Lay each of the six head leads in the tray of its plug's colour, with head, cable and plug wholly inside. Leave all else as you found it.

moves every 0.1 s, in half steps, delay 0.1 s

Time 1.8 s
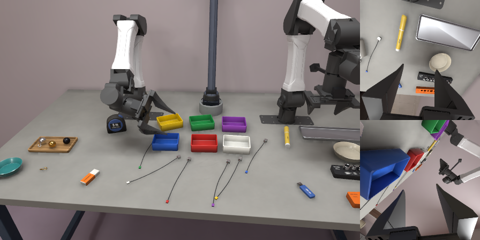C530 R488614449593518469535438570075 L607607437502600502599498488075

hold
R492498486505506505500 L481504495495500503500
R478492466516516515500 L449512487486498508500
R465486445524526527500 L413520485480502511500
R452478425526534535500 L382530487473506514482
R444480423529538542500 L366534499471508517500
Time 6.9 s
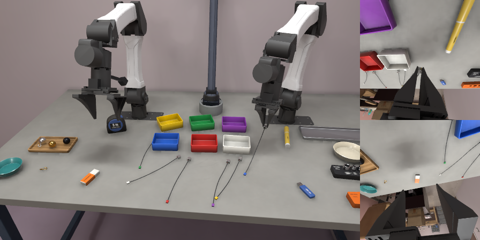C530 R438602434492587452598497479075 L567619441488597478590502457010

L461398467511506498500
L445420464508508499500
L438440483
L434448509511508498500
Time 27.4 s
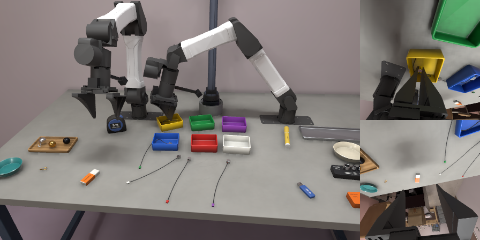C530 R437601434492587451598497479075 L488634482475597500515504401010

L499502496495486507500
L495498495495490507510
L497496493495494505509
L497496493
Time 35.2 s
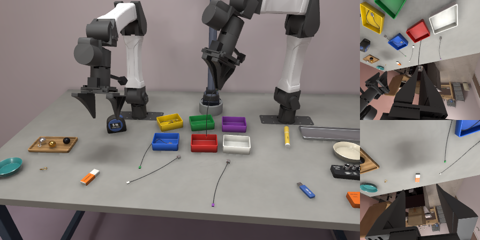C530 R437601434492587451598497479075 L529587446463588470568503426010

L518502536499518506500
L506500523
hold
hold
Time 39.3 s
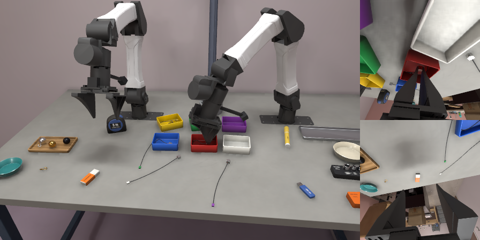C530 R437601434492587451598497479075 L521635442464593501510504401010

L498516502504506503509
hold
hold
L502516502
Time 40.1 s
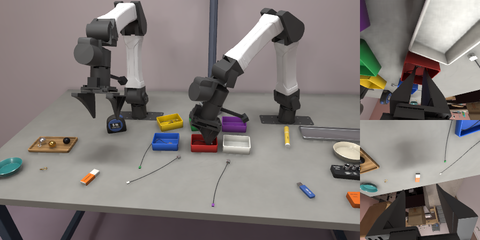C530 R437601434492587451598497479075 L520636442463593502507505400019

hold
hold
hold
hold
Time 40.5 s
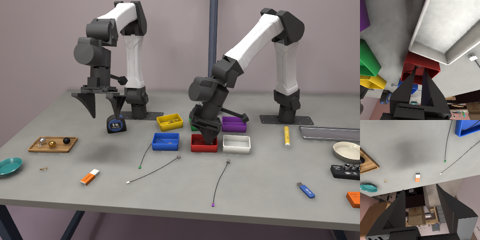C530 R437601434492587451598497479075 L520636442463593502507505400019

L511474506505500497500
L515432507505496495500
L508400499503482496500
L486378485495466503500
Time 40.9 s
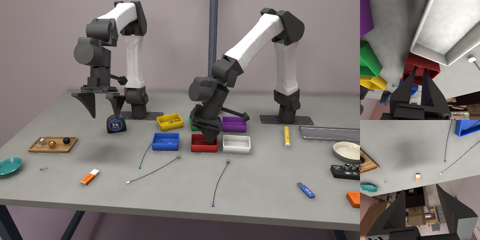C530 R437601434492587451598497479075 L522635443466594503507506400019

L457390468490452510500
L437424456488442512503
L420460447488436512500
L406488443490436510500
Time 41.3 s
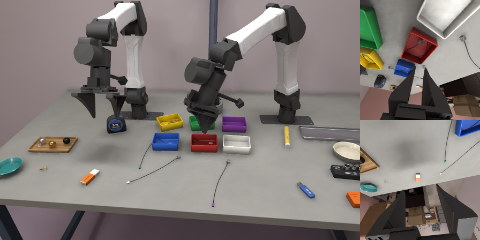C530 R437601434492587451598497479075 L515620438460591493524503403022

L393512439492436511500
L385522437492436513500
L393524441491436517500
L409528450489440518500
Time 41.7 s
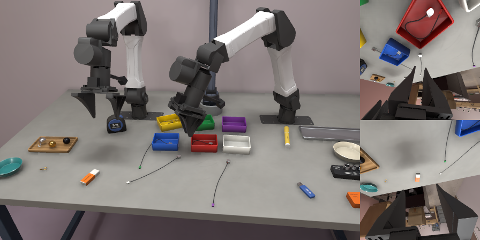C530 R437601434492587451598497479075 L501621431460589481548503412022

L443550468492448513500
L475570483495460505500
L491570492
L506566501499484496500
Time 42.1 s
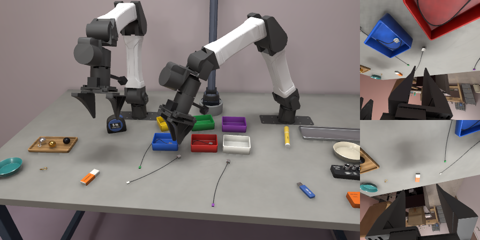C530 R437601434492587451598497479075 L493625427459586470565504424022

hold
L502538500
L498528500499496496500
hold
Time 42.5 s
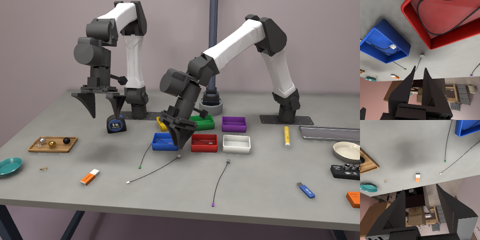C530 R437601434492587451598497479075 L494629428461587468568503426022

hold
L502544500501490496500
L502558498500484498500
L504574501
L510584502
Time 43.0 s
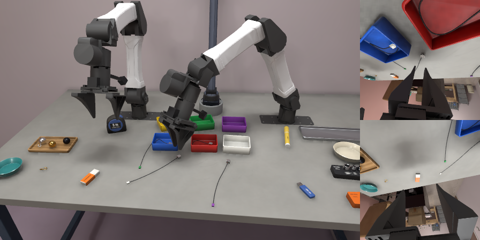C530 R437601434492587451598497479075 L494630428461586467569504428022

L510580504499492494500
L506566503
L502554502499496496500
L501548504
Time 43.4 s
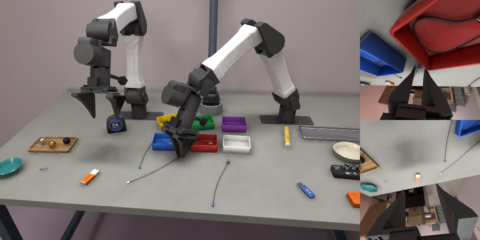C530 R437601434492587451598497479075 L496639428464587467571503430022

L503544505
hold
L503542505501496496478
hold
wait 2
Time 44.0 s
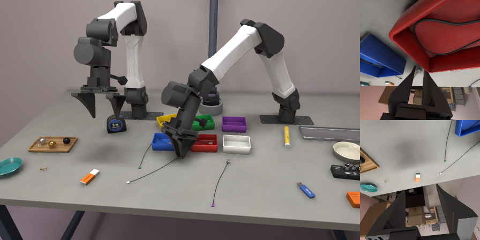C530 R437601434492587451598497479075 L496639428464587467571503430022

hold
L507542505
hold
hold
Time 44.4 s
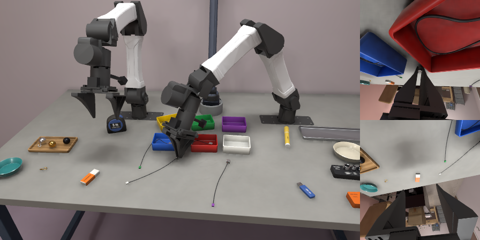C530 R437601434492587451598497479075 L495639428463586466572503430010

L514496502504498490500
L516452499506498487500
L514422492507498481500
L500398486509500481500
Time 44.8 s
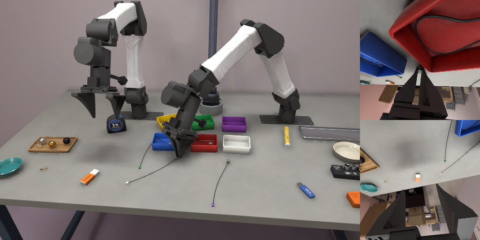C530 R437601434492587451598497479075 L496639428464587466572503430010

L491390482509502483500
L497404485
L497416485511504482500
L487416481508506487500
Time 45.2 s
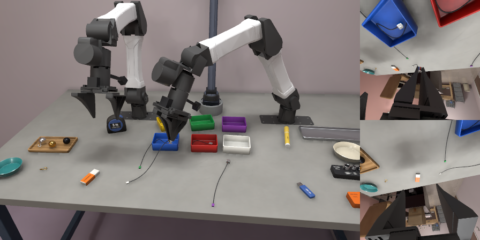C530 R437601434492587451598497479075 L489617424463586465572503430010

L474414475502510502500
L474420477498514512500
L520448501504522503500
L567474524510528488500
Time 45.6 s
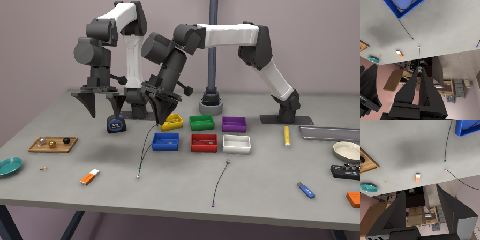C530 R437601434492587451598497479075 L482600418457582463571505429010

L599466540511536482500
L617424549509540485500
L618388543502544500500
L617380539496544511500
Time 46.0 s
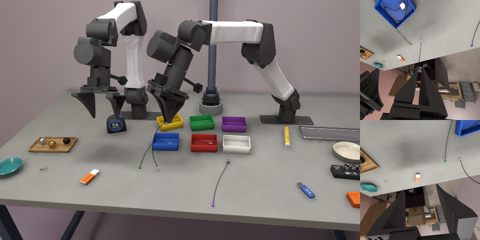C530 R437601434492587451598497479075 L491600420460587472563504422010

L629412541496546511500
L634454546499546506500
L630484547499546504500
L624498548501548504500
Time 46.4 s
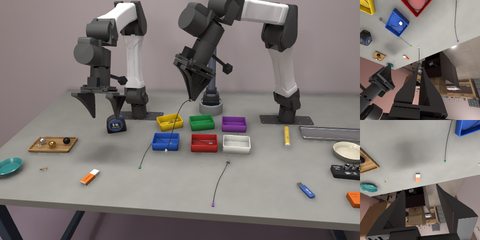C530 R437601434492587451598497479075 L510585425453586478549504413010

L626500555503548505500
L631496562503548505500
L637496567503548507500
L640500571505548507500
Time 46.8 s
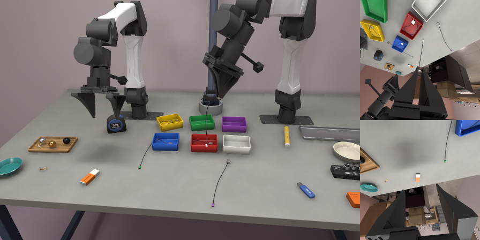C530 R437601434492587451598497479075 L530587431452587488534506406010

L636504569505548505500
L625506565507546505500
L604508557505542505500
L583506549505536505500
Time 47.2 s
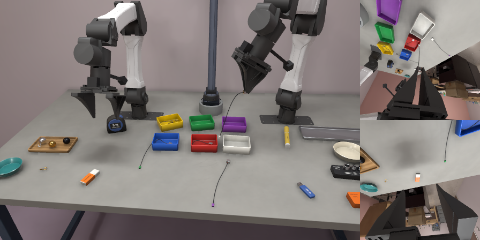C530 R437601434492587451598497479075 L548586437450586494521506402010

L560506539505528505500
L540502529
hold
hold
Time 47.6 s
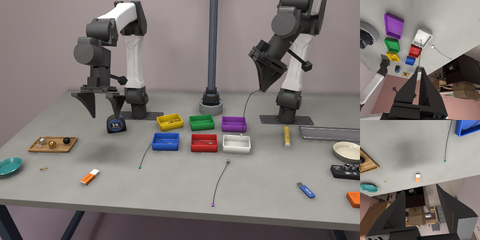C530 R437601434492587451598497479075 L560587441449586500510506401010

hold
L505502519
hold
hold
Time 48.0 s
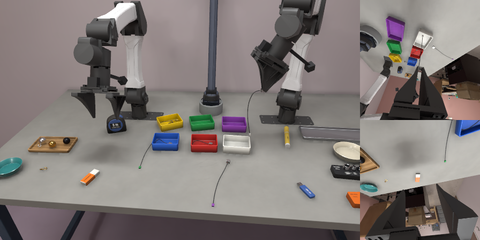C530 R437601434492587451598497479075 L562587442449586503506507400010

L505502517504502503500
hold
hold
L503500515
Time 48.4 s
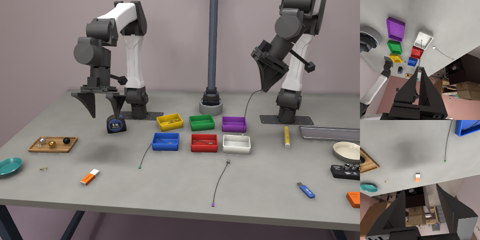C530 R437601434492587451598497479075 L562587442449586503505507400010

hold
hold
hold
hold
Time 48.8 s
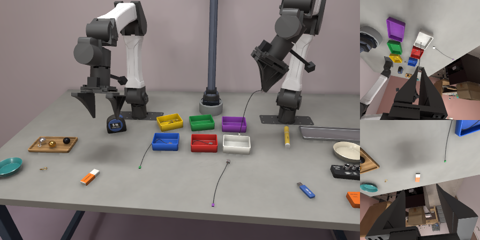C530 R437601434492587451598497479075 L562587442449586503505507400010

L526518505501506506500
L544538492501510508500
L556556469501508508500
L546560455501504506500
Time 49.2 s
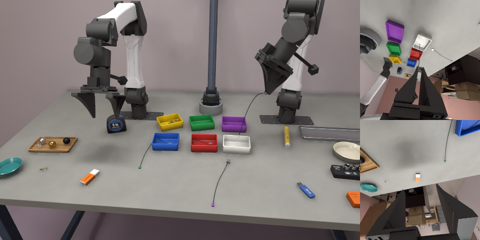C530 R437601434492587451598497479075 L565589441448585503506507400010

L524554455497500504500
L501550462496492501500
L481550472492482499500
L466550486491470494500
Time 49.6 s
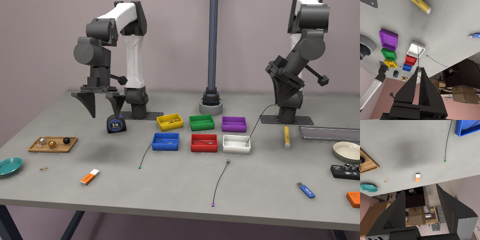C530 R437601434492587451598497479075 L571598436448585502509508401010

L446550505490464490500
L434550519488460488500
L437556509490466486500
L453568490495472483500
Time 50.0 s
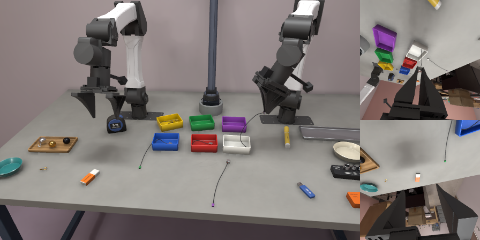C530 R437601434492587451598497479075 L563606440452588498516507402010

L472574473499476484500
L479574470500482486500
L468562486500490490500
L452544508497500493500
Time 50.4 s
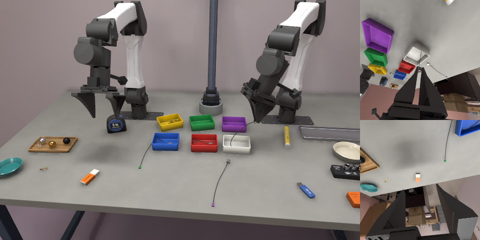C530 R437601434492587451598497479075 L558615439458591496524507403010

L441532526496512497500
L444532539496520499500
L474538542497528504500
L507544542497530508500
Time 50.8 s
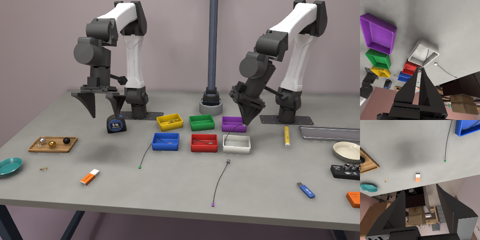C530 R437601434492587451598497479075 L551618443458591498517506402010

L536544539497530508500
L539534533496530510500
L504518511493528507500
L462510485492526501500
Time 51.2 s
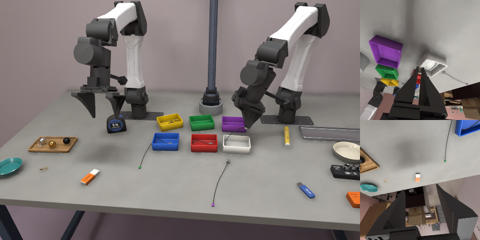C530 R437601434492587451598497479075 L555625450459591504505506400010

L425510463492526497500
L407514439490526496500
L420522415486522500500
L453536409484516499500
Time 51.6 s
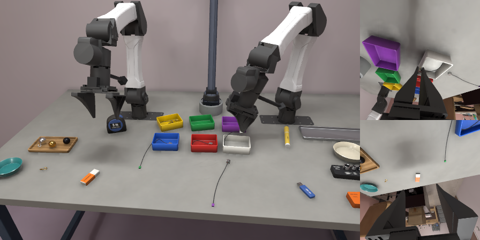C530 R437601434492587451598497479075 L550628449463592510495508400010

L496554430489512494500
L526564456496508489500
L531552473497506491500
L526542488499504494500
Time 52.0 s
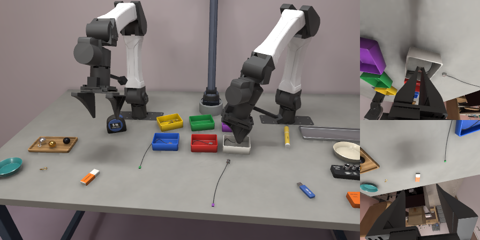C530 R437601434492587451598497479075 L546634439465593509490506401010

hold
L513524496499502496510
L507518493498502498509
hold
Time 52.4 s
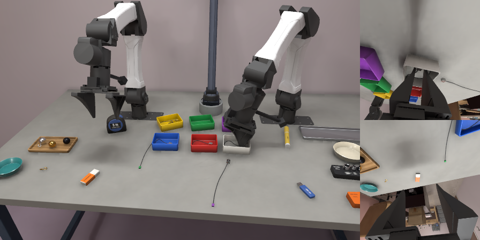C530 R437601434492587451598497479075 L548637439466594510490507401020

L509516495499502496500
hold
hold
hold
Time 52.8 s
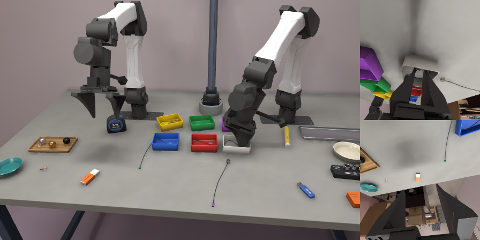C530 R437601434492587451598497479075 L548637439466594509489506401019

L516474503501502494500
R501498506502504502496 L523432508503500492500
R524504500498510502500 L530394501501494492500
R556514492496516501495 L527364484496486499504
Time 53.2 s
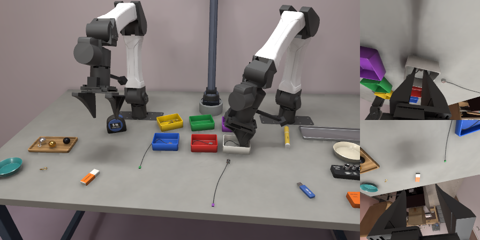C530 R438601434492587451598497479071 L550635440469594512490509401019

R595530482496516499500 L526374468491472503500
R622542477498518500494 L532404467491458503503
R634534467492518499500 L540442470496446499500
R639522459488520498494 L545462473496440499503
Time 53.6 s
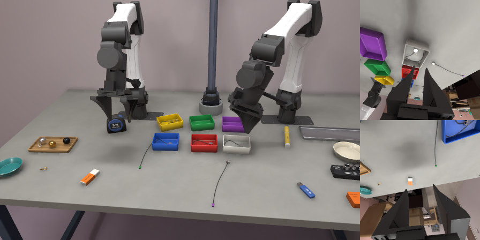C530 R453604433493587452598497479060 L551619434464593504500504400026

R641522458488520498500 L544464467494434501500
R643518460488518498495 L543462463491432505503
R647514459 L543464461491432505500
R652508458486516498494 L543466461491432505503
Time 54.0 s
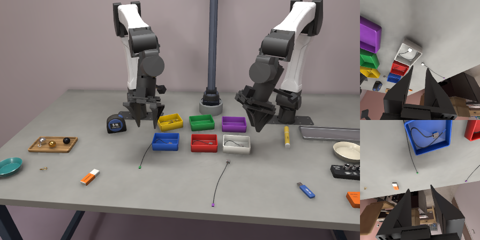C530 R475610431493588452598497479049 L557615431464593493527504404032

R649510463488516498500 L544466459489434504500
R641516470494514501494 L542464457489434504503
R638522476495514503500 L542462455487434506500
R638522480497512506495 L543460453487434506503
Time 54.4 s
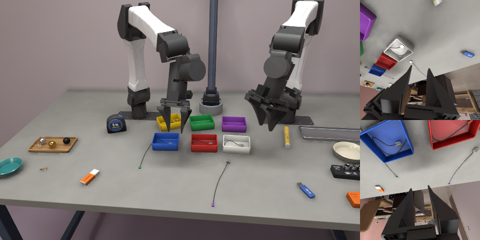C530 R499612427493586450597495478037 L563612427466593483553503415038

R639526484 L543460453487436506500
R641528486499510506495 L545456453487436506503
R639538484497510506500 L545454453485436505500
R627552484495508503500 L545454453485436505503
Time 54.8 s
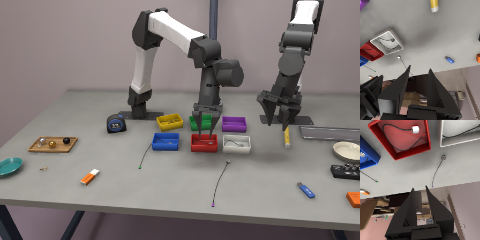C530 R519615424493586449597495478027 L569611423471592475572503431044

R587574489 L546456455487436504500
R541590497499506506500 L548460456489436502503
R506576499 L550466460494440501500
R497554495497504506500 L547474466498446500500
